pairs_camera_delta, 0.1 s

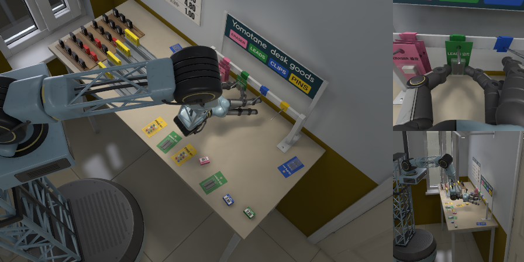R 166 -167 1396, 71 -49 50, 68 65 -34, 28, tips 0 -28 176, 30 103 172, 0 23 178, -30 111 168. Base. Camera 2087, 4 -50 -86

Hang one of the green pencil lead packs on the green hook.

position x=+3 y=-3 z=+3 rotation rx=-0.1 ry=+0.0 rz=+0.1 grip=-15 thumb thumb_x=+0 thumb_y=+7 thumb_z=-2 index index_x=+0 index_y=-7 index_z=+3 middle middle_x=+0 middle_y=-10 middle_z=-3 ring ring_x=+0 ring_y=-2 ring_z=+1 | base forward=+0 left=+0 turn_left=+0.0
